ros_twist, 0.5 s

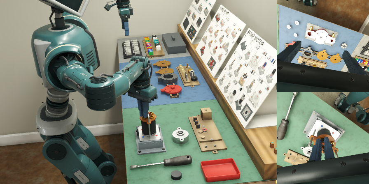R 308 -264 144, 1 0 -100, -64 77 0, 9. L 327 349 302, 0 0 -100, 0 100 0, 110. Base. Camera 153 -1460 845, 10 89 -45, 98 -15 -8

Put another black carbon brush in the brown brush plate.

right_twist: {linear: {x: -0.001, y: 0.001, z: 0.004}, angular: {x: 0.00, y: 0.00, z: -0.01}}
right_gripper: {position: 0.024}
left_twist: {linear: {x: 0.000, y: 0.000, z: 0.000}, angular: {x: 0.00, y: 0.00, z: 0.00}}
left_gripper: {position: 0.110}
cmd_vel: {linear: {x: 0.000, y: 0.000}, angular: {z: 0.000}}
